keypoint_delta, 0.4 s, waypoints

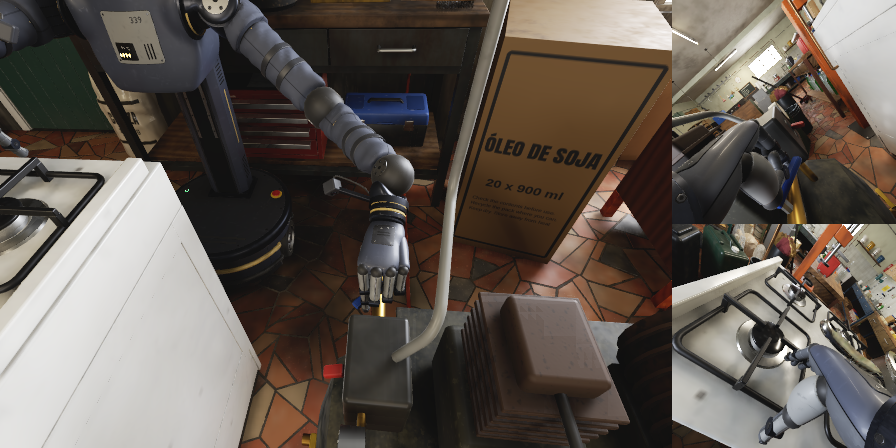R -527 312 414, 0 100 0, -10 0 -99, 96, tips 15 -12 123, 21 106 124, 4 106 125, -13 107 122, -28 104 102. L 31 509 294, -9 88 -47, 17 47 86, 0, tips 21 -44 80, 17 -46 124, 6 -44 74, -10 -40 66, -22 -38 60. Camera 1229, -3 73 68, 100 4 0

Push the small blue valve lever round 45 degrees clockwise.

R500500501500501499500500499 L467471495524498495522498496t500500500i500501500m500500500r500500500l500500500
